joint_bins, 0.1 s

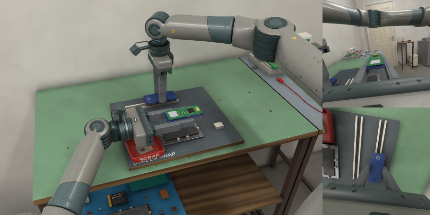R joints 97 25 -100 58 -81 87 -36, 776 -241 52, 0 0 -100, 93 -37 0, 47. L joints 57 14 -60 78 137 -60 103, 569 -176 111, -37 -93 0, -93 37 0, 47. Torso joints 617. Base. Camera 61 319 671, 63 -50 -60, -63 -78 -1

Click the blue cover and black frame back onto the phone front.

133 129 126 132 132 130 130 74 128 128 128 128 128 128 128 75 128 128 128 128
